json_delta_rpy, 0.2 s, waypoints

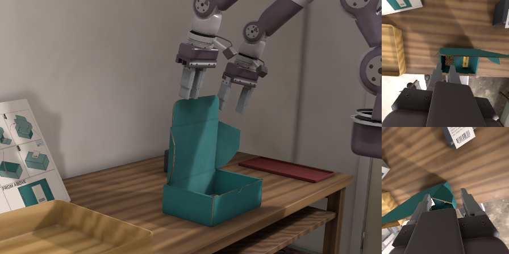R 558 -46 254, 23 13 -97, -28 -94 -19, 73. L 538 203 317, 22 -1 -98, -20 -98 -3, 20. Base. Camera -266 1416 503, 54 -82 -18, -83 -55 5

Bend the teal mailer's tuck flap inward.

{"right": {"position": {"x": 9.0, "y": -2.4, "z": 2.3}, "rotation": {"roll": 2.5, "pitch": 0.1, "yaw": -9.7}, "grip": 0.81}, "left": {"position": {"x": 24.3, "y": -40.8, "z": 1.4}, "rotation": {"roll": -1.9, "pitch": -0.6, "yaw": 6.6}, "grip": 0.18}, "base": {"forward": 0.0, "left": -0.1, "turn_left": 0.0}}
